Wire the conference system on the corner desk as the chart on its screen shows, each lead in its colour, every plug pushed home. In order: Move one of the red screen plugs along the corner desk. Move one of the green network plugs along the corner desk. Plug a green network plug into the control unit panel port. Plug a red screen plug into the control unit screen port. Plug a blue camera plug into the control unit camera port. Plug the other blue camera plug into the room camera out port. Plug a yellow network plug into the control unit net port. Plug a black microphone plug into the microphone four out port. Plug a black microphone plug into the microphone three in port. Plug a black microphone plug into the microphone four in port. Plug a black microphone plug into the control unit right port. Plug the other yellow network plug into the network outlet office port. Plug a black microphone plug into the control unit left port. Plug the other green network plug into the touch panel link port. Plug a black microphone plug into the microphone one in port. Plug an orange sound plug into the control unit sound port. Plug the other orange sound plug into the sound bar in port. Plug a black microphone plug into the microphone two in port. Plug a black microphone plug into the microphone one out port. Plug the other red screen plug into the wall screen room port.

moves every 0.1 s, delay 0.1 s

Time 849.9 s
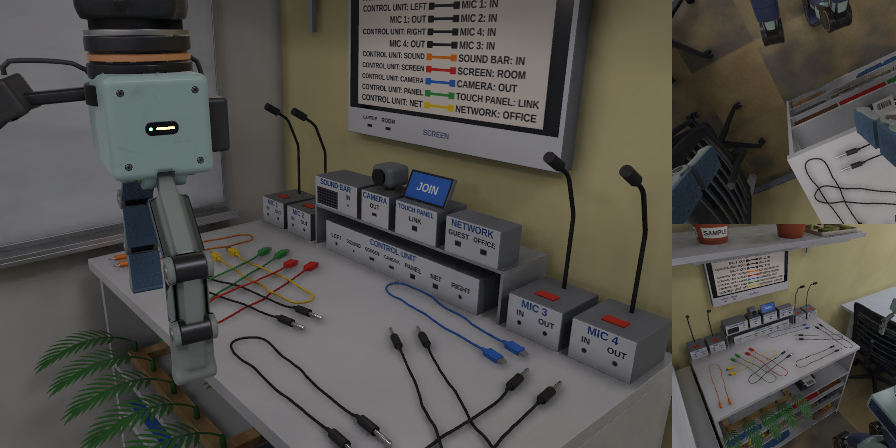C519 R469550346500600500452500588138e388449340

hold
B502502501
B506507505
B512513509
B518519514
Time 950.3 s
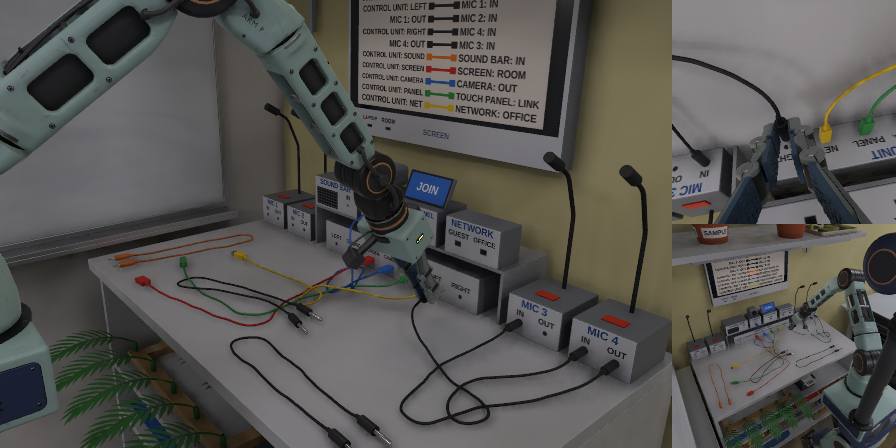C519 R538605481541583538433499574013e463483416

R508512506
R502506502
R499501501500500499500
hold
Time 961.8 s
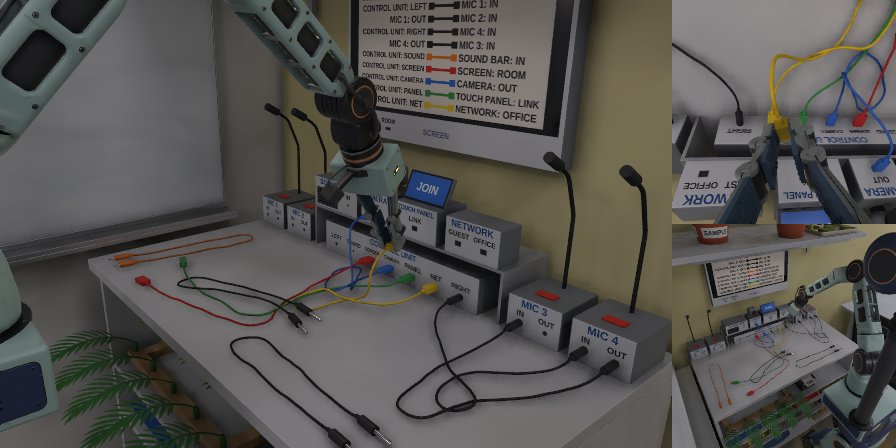C519 R524583485530587539417504555014e454471408

R546501470507520497500
R546502483506516497500
R541504497504511497500
R530503508
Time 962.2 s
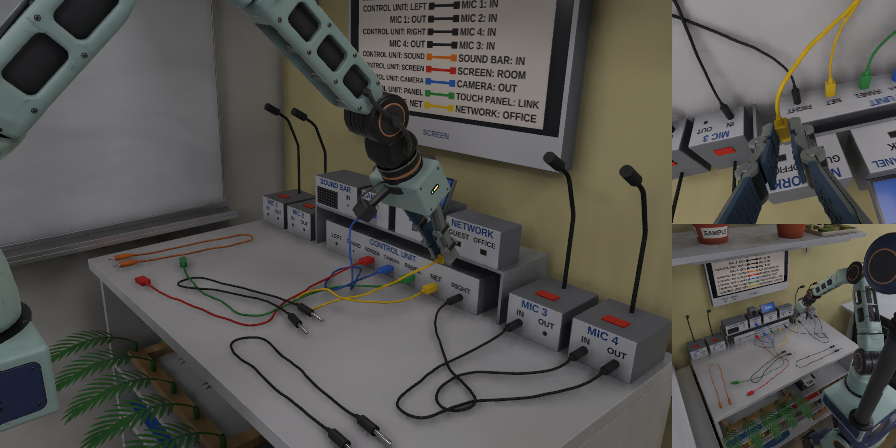C519 R545584475543582537435500576014e457473406

R516501511
R506500507
hold
hold
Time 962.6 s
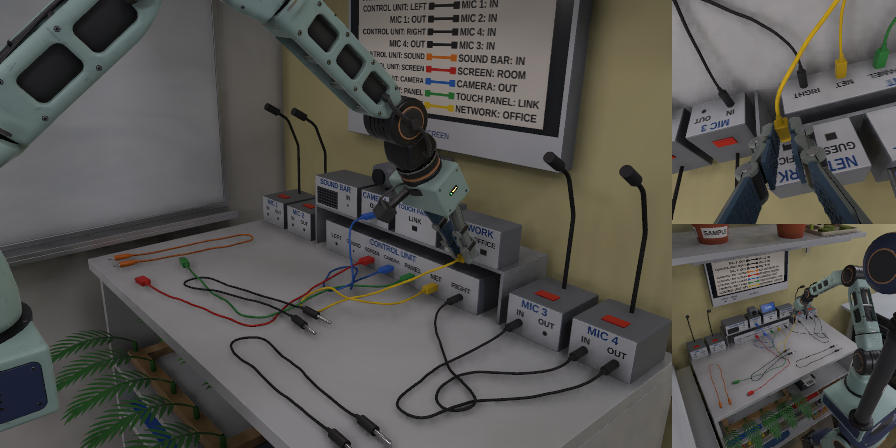C519 R551585478545582537436500577014e461478410

hold
hold
hold
R502501500500501501500
R504502500
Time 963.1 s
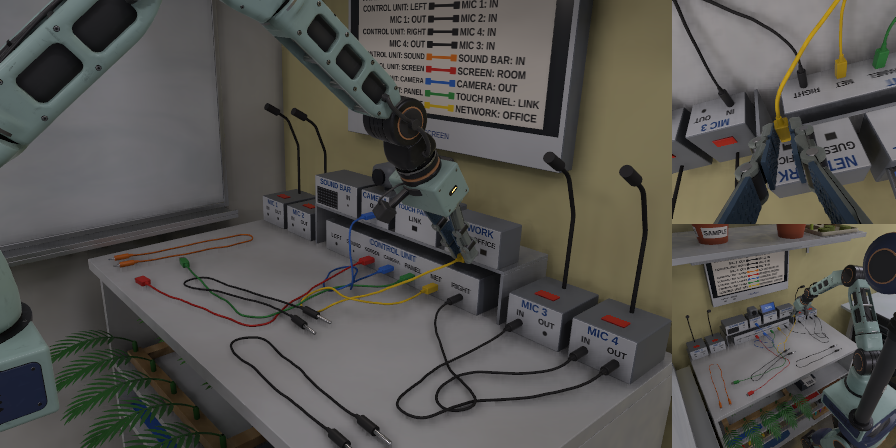C519 R551585478545582537436500577014e461478410

R505502501
R505500502
R504499503
R504500503
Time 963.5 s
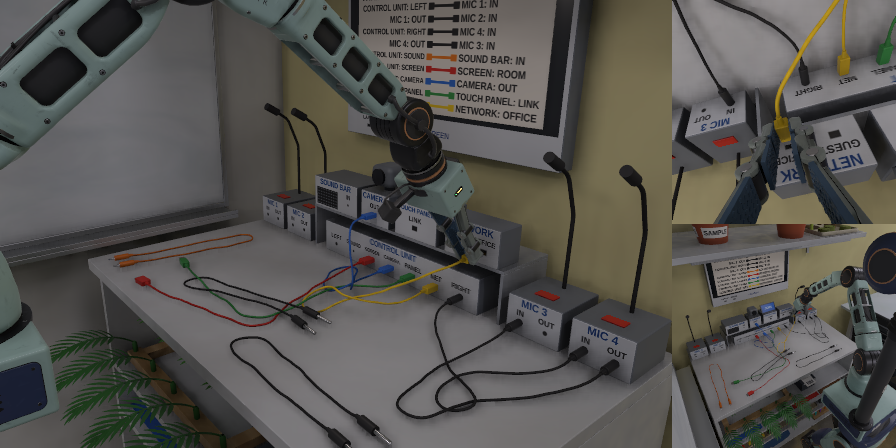C519 R553585479544582536437500578014e462480411

R504501503
R505500503
R505499503
R504500503
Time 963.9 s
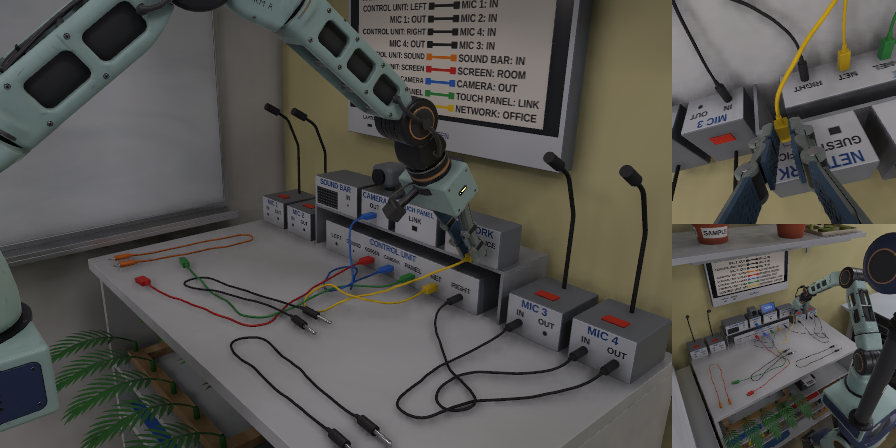C519 R555586480544582536437500578014e463481412

R505500504
R506500505
R506500505
R507500506
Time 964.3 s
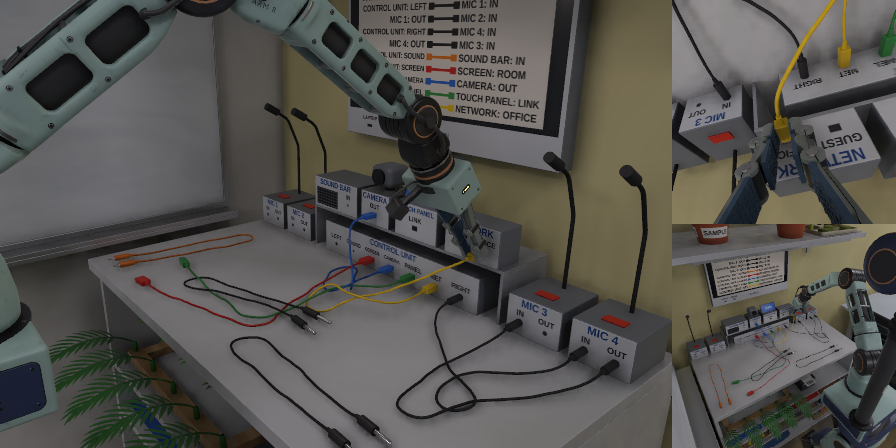C519 R556586481544583536437500578014e464482413

R508500507
R508500507
R509500507
R510500508
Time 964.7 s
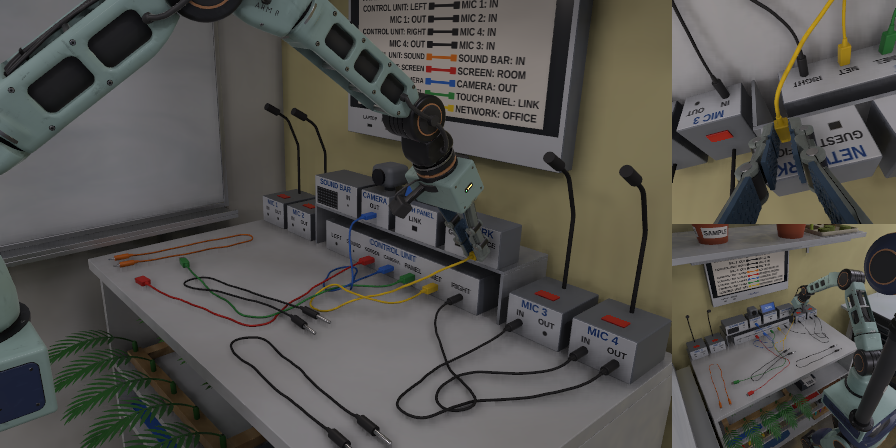C519 R557585482543583535437500578014e465484414

R501501501501500499500
hold
hold
hold
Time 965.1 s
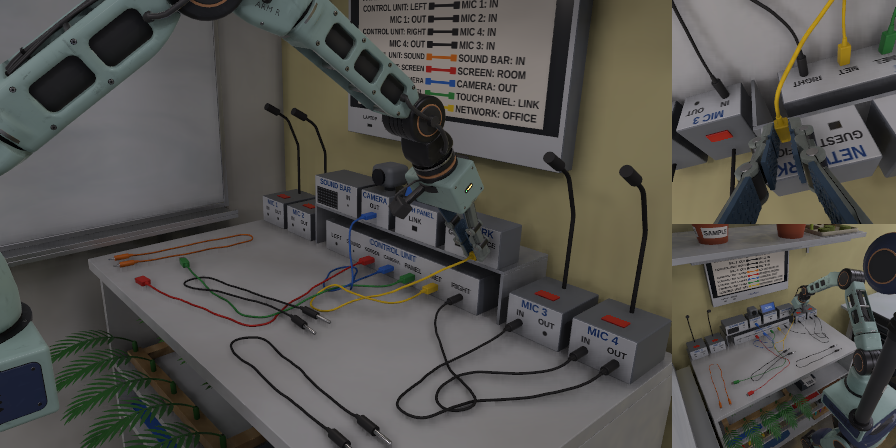C519 R557585482543583536437499578014e465483413

hold
hold
R500500500
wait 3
R500501500500500500522
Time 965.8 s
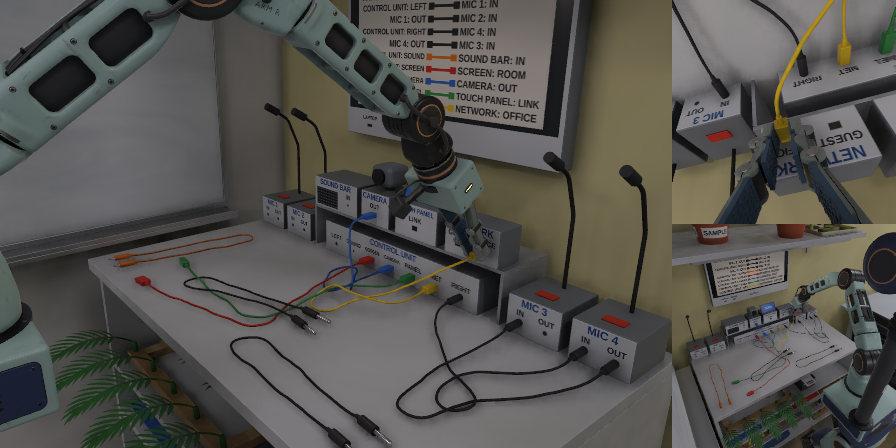C519 R557585482543583536437499578014e464483413

hold
hold
R500500500
hold
